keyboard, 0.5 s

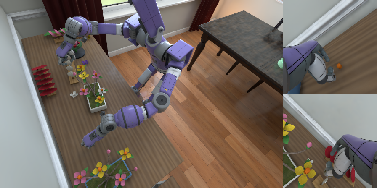R -373 666 642, -1 100 0, -67 -1 -74, 12, tips 17 28 107, 18 66 108, 6 44 74, -10 40 66. L -199 885 232, -7 100 -5, 84 9 54, 9, tips 18 -30 106, 18 -65 108, 6 -43 74, -10 -40 66. Base. Camera 923, 9 83 56, 99 -11 0

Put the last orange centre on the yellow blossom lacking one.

L> a11 f26 w9 x1
